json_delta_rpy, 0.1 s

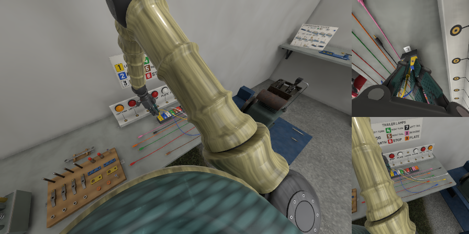R 731 -163 100, -17 -28 -94, 85 -53 0, 11. Base. Head -26 49. Camera 121 -35 745, 59 -29 -76, -44 -90 0

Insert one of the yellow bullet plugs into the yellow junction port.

{"arm": {"position": {"x": 0.4, "y": -0.1, "z": -0.3}, "grip": 0.00}}
